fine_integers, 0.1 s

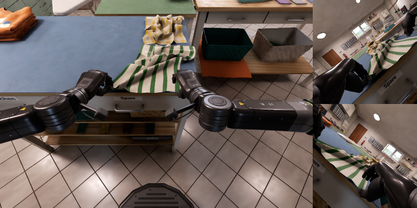R 495 -79 887, 52 13 -85, 82 21 53, 32, tips 15 24 124, 21 71 126, 4 70 125, -13 71 122, -27 73 109. L 492 177 890, 51 -14 -85, -82 22 -53, 0, tips 14 -44 122, 21 -55 125, 4 -56 124, -12 -52 122, -27 -54 109. Base. Head 0 49. Camera 120 0 1306, 58 0 -81, 0 -100 0
49490,-7937,88678,16675,21594,6211,3198,1465,2350,12440,2102,7053,12555,386,7045,12528,-1287,7125,12162,-2743,7280,10936,49216,17713,88993,-16655,21701,-6237,0,1432,-4360,12182,2116,-5498,12485,386,-5578,12445,-1234,-5213,12183,-2742,-5391,10909,0,0,0,-13,8500

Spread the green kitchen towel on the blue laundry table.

49477,-7885,87197,16683,21604,6213,3206,1478,2340,12439,2104,6981,12554,388,7052,12525,-1284,7131,12159,-2739,7297,10936,49214,17716,88966,-16652,21704,-6218,0,1606,-4875,11972,2064,-4945,12287,394,-5461,12403,-1235,-5206,12184,-2704,-5454,10908,8,-3,0,-17,8498
